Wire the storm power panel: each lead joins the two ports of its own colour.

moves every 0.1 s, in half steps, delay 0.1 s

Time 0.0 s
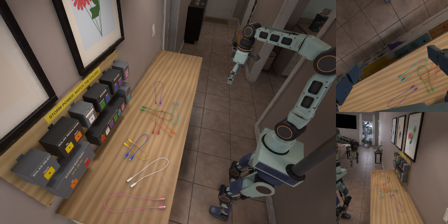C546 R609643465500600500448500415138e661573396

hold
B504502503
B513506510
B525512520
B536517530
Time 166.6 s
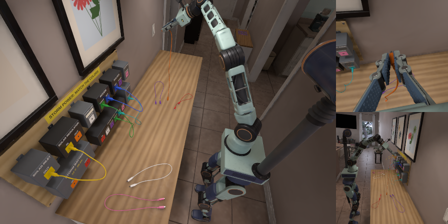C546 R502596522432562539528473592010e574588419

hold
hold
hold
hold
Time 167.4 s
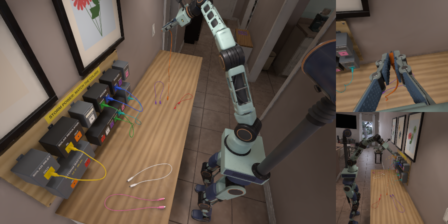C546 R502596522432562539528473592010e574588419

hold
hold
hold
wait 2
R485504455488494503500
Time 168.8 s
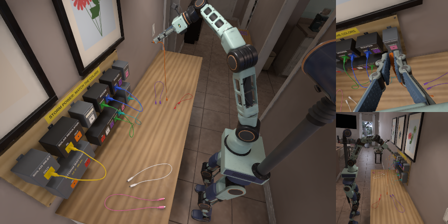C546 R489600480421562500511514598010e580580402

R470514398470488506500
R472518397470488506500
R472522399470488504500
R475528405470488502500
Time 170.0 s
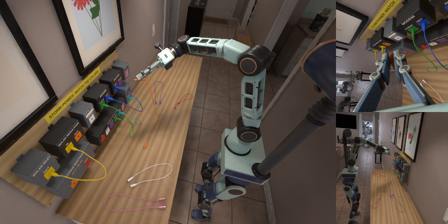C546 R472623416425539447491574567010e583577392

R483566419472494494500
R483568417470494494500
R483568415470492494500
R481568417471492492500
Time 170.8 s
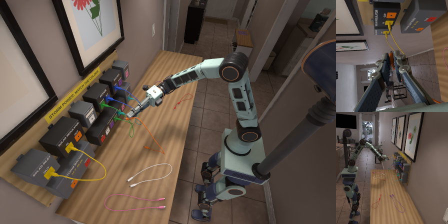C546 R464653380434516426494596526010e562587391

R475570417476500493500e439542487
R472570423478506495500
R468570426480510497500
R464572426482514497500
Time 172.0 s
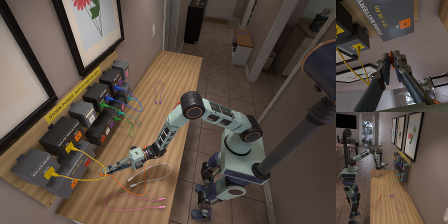C546 R438700333412494453498600491010e530624371

R460546462498518500500e466572566
R444550463496520500500e460608602
R429534480496516500500e471614594
R418514501498508500500e486592571
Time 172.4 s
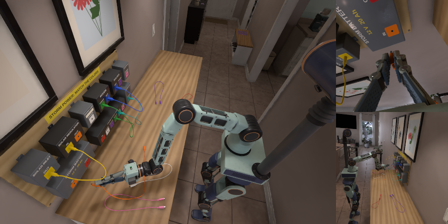C546 R427710324406494468498599488010e523645386

R433500516500502500500e497554548
R467496512e499524524
hold
hold
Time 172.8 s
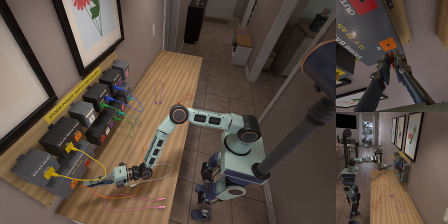C546 R416711326405494470497599488010e522652393

hold
hold
R500498502
R498498502
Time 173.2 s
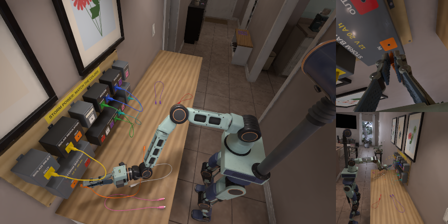C546 R416711326405494470497599488010e522652393

R484496503
R472494504
R476498503
R486500505
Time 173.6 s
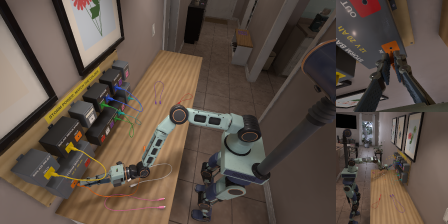C546 R412710327405493470497599488010e522653392

R488500505
R488500505
R488500503
R486500505
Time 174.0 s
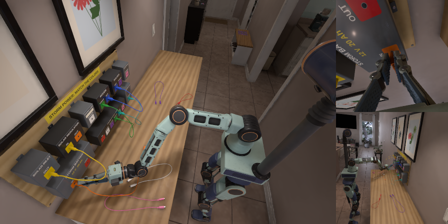C546 R410710327405493469497599488010e522654392

R482500505
R478500507
R474498507
R472500510
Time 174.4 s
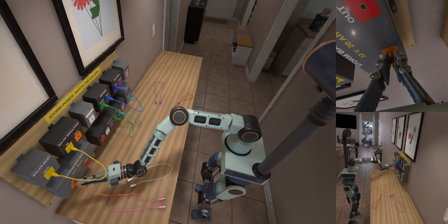C546 R409710327405493468497599488010e522655392

hold
R480500507
hold
hold
R488500505
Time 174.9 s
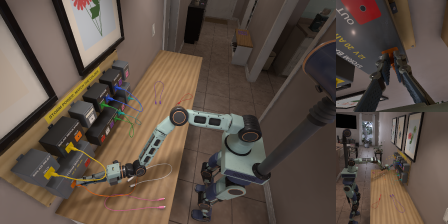C546 R408710328405493468497599488010e522656392

R496500502500502498519
R498500502
R498500500500502500500
hold
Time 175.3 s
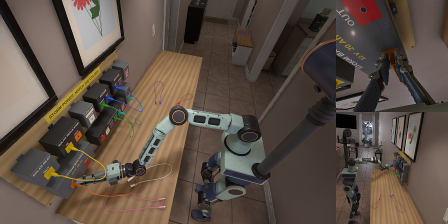C546 R408710328405494469498599488024e522655392

hold
hold
R506500502
R529500508
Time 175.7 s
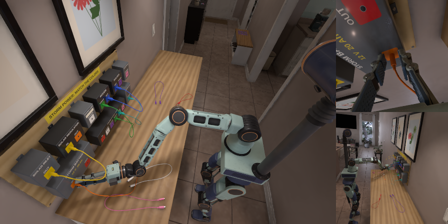C546 R408710328405494469497599488030e522655392

R557502515500500500520
R579504516500498496500e510460529
R589506517501496490500
R572506528503488478500
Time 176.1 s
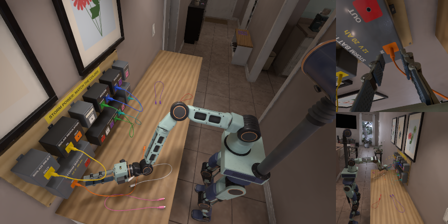C546 R419711330405495469499599488042e523649397

R552510541506482464500
R543512554509480453500
R541512554511482451500
R543514558515488449500
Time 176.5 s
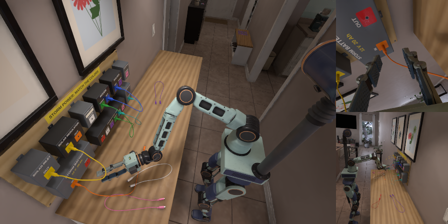C546 R433713338411520459524597494050e531631409

R545514560521492451500e552408505
R543514558525496452500e545412475
R541514558527500452500e538422456
R539514558532506456500
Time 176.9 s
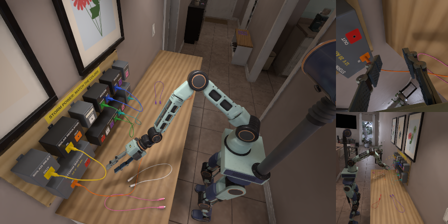C546 R444717353430560461561579511050e544608408

R539512558534510458500
R537510554536512460500e514464437
R537510554538514464500e506478438
R535508552540518468500e498488432
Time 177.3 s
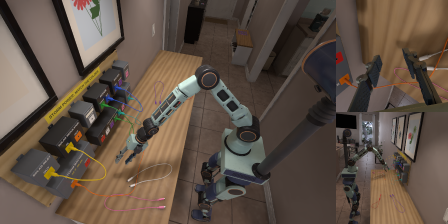C546 R452719364448583480581555521050e547601398

R533508550542520470500
R531508548543520474500
R531508546545522475500
R531508544547524479500
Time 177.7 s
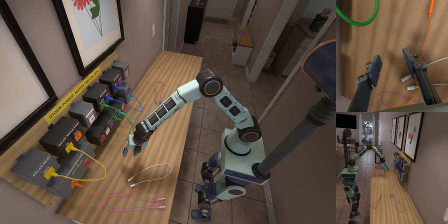C546 R460722377471594517594525521050e545601380

R530508542547524481500
R530506542547524483500
R528506542549524485500
R528506540549524489500
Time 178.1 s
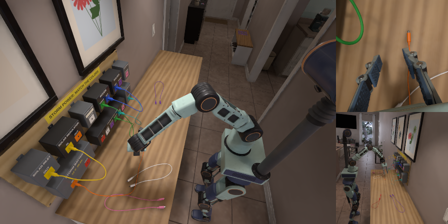C546 R467723386490585552599507508050e538611366

R528506538550524491500
R526508537548522493500
R524518531544520494500
R515538519528512496500
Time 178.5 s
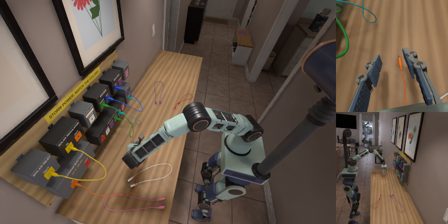C546 R473725395507561579600500491050e532628355

R509556510514506499500
R502540504
hold
R500500500
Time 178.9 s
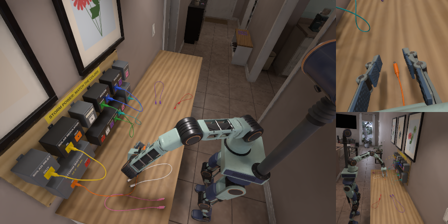C546 R474733397511553584599500487050e529637353

hold
R500504500500500500480
R500522500
R498542500500498498500
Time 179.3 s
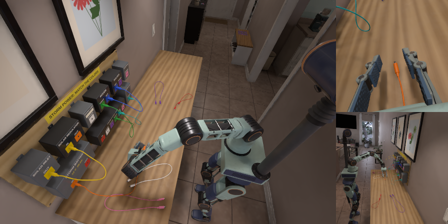C546 R475733397511553584599500487047e529637353

R498550500
R500542500500500500500
R500530500
R500522500
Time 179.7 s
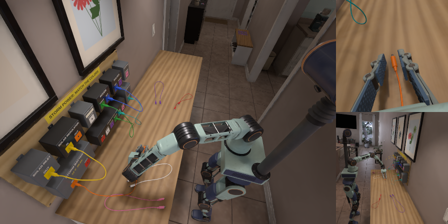C546 R474743397511553584599500487030e527646353

R500512500
hold
hold
R500502500500500500470
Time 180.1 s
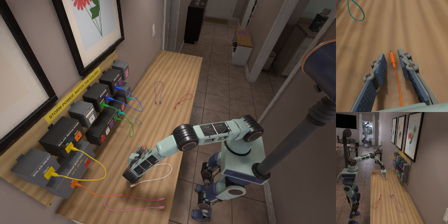C546 R474746397511553584599500487030e527647353

hold
hold
hold
hold
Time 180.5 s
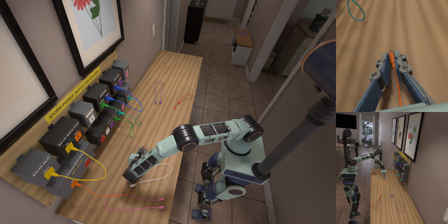C546 R474746397511553584599500487011e527647352

hold
R496484496
R489456487
R481432475498492500500
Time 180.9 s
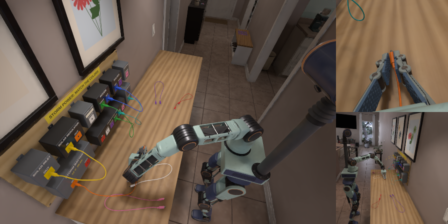C546 R474743396511553584599500487010e527645352

R474420467500478500500
R466412460502466500500
R457404454502456500500
R455404450500452500500
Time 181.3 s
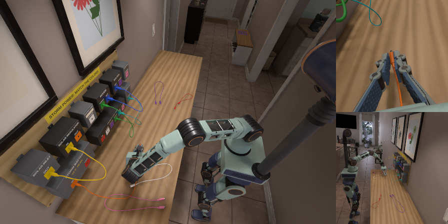C546 R468728390498553585600500503010e532632350

R455406450500450500500
R457406450500450500500
R455402448500450500500e560416505
R455404448500450500500
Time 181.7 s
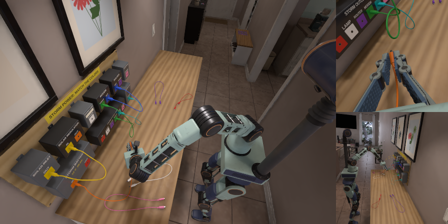C546 R458704377462553576590500544010e547608349

R455402446500448500500
R457404450500450500500
R455402448500450500500
R455404448500448500500
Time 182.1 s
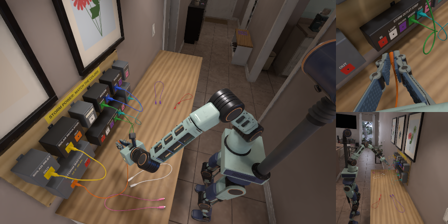C546 R448682366436553556566500575010e559593355

R457406448500448500500
R455412454500452500500
R448424463500460500500
R437448480500472500500
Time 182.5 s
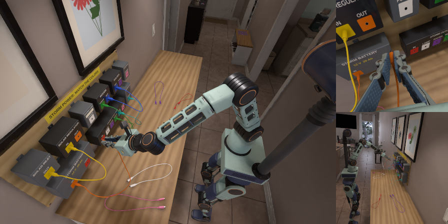C546 R438662355421553529534499594010e566586364

R422474502500484502500
R435494512
R468502508
hold
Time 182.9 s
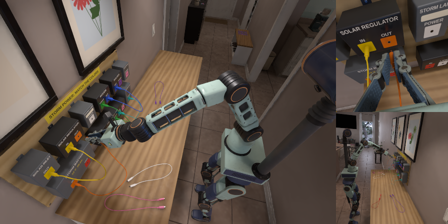C546 R424657355418553521524499597010e559589366

hold
hold
hold
hold
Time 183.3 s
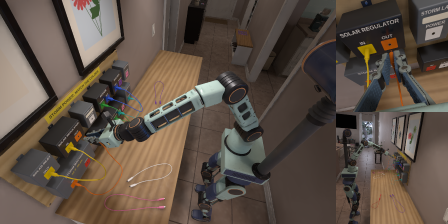C546 R424657355417552521524499597010e559589366

hold
hold
hold
hold
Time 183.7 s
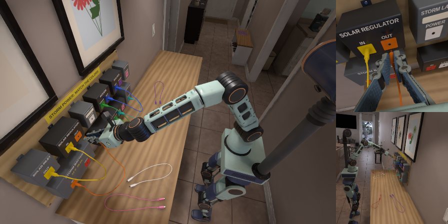C546 R424657355418552521524499597010e559589366

hold
hold
hold
hold
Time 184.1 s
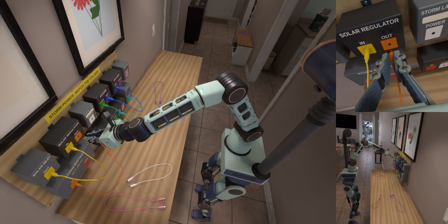C546 R424657355418553521524499597010e559590366

hold
hold
R486502503
R474504503
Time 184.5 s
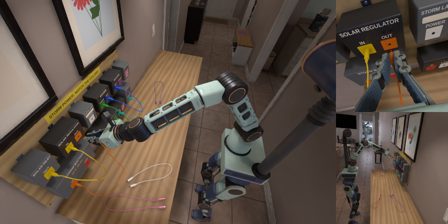C546 R424657355418552521524499597010e558590366

R474504505
R484500505
R488498503
R488498503
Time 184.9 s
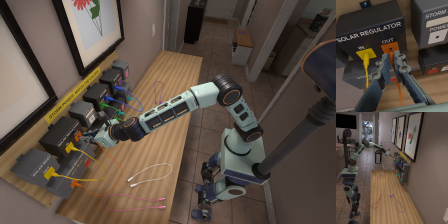C546 R419657356418553521524499597010e555593367

R486500503500498500500
R486500505
R484502505
R482502505
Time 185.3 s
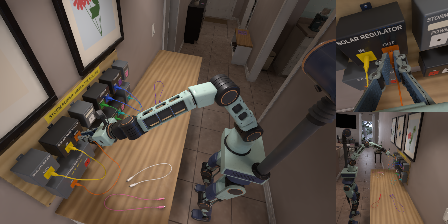C546 R418657356418553520524499597010e554593367

R478502505
R478502505
hold
hold
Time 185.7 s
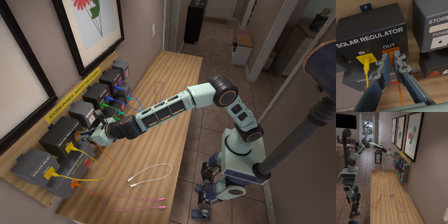C546 R416657356418554521524499597010e552595368

R490502503
R498500500500500502520
R498500500
hold
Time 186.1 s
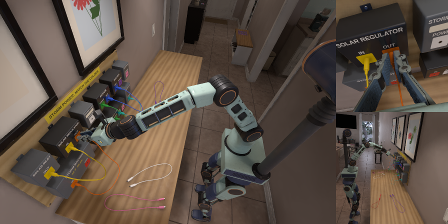C546 R416657357418553521524499597016e553594368

hold
R506496498
R526484493
R551472485
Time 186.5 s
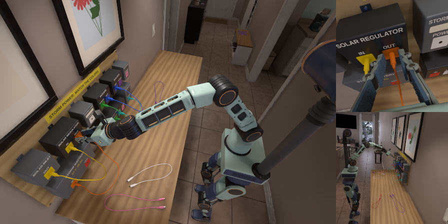C546 R416657356418553521524499597030e553594368

R577474478502496500500
R589488473506486498500
R584516469514468493500
R570544466521452489500
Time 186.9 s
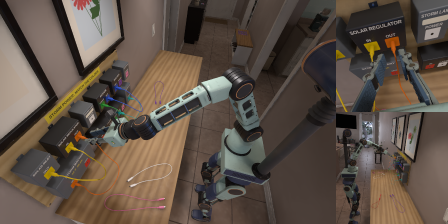C546 R434652351416553515515496599030e570582369

R564562464525442489500
R564566462525438489500
R566566462523436487500
R566568464519436487500e506496528
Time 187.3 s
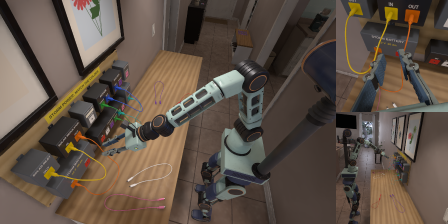C546 R449665343420559490472478593030e576579373

R566570464517436487500e496500532
R564566464515438489500e485504525
R568570464513436487500
R566568464511436487500
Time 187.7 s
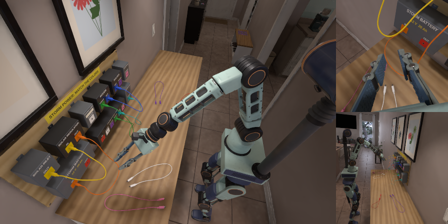C546 R461677336434567466435471570030e576579378

R562564466509438487500
R562562466507438488500
R558558469505440488500
R558556469505440488500
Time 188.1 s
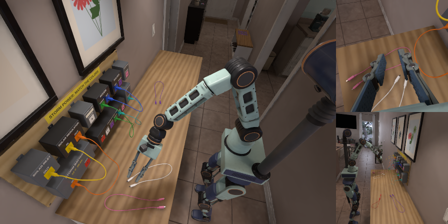C546 R478693327466576444406475524030e565584380

R556554471503440488500
R556554471501440488500
R556554471501438488500
R554552469501438488500
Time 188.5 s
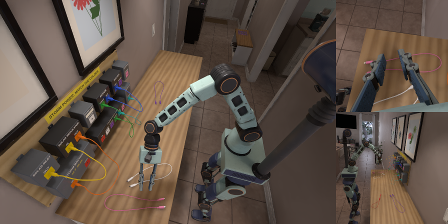C546 R490705321500579438404484478030e552594378

R552550471501440488500
R555550473501440486500
R553548473501442486500
R551548475499442488500
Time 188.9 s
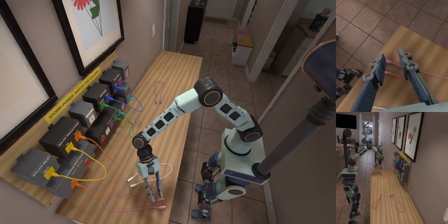C546 R501715316532578446419492441030e542604374

R551548475499440488500
R547546477501442488500
R537542480501446490500
R521538485499454490500
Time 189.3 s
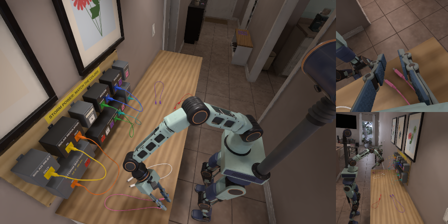C546 R513726310562573470458499409030e532625360

R494530496500468492500
R464524506500480496500
R441516513
R435514516
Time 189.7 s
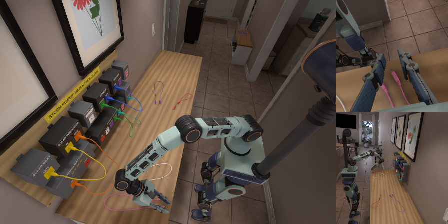C546 R509732310570570485479500402030e527643354

R459508512
hold
R498498498
hold
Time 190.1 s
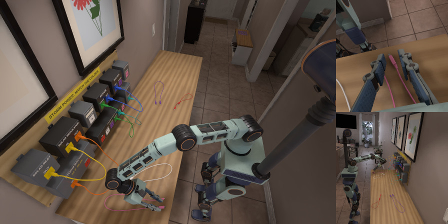C546 R501734312570570485479500402030e526650355

R500500500
hold
hold
hold
